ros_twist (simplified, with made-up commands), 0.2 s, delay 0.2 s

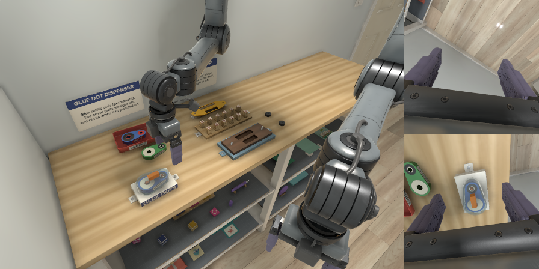R 379 -220 148, 0 0 -100, 43 90 0, 94. L 499 182 153, 0 0 -100, 0 100 0, 94. Base. Camera 749 116 635, -65 -38 -66, -50 86 -1

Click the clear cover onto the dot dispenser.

finished: true
